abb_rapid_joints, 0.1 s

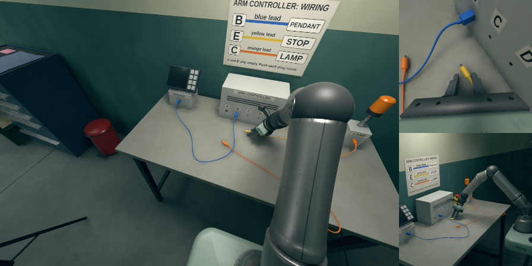R joints -9 39 -14 98 59 44 -108, 634 91 17, 24 47 -85, 89 -46 0, 30. Torso joints 469. Base. Camera 7 176 630, 64 22 -74, 32 -95 0
MoveAbsJ [-8.8,39.3,-13.8,98.3,59.0,44.5,-108.3], vmax, fine, tool0;
g_MoveTo 29.7;
Set_torso [469.3];
Set_base [0.0,0.0,0.0];

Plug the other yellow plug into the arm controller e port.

MoveAbsJ [-7.4,41.4,-12.9,94.2,55.6,49.5,-111.3], vmax, fine, tool0;
Set_base [0.0,0.1,0.0];
